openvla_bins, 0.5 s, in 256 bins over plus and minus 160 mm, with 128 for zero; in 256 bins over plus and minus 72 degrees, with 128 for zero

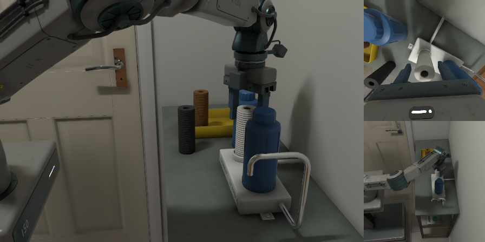R 147 -5 730, 2 93 36, 59 28 -75, 70. Base. Camera 1260, -2 -93 -37

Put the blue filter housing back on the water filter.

128 107 121 128 128 128 213 128 128 128
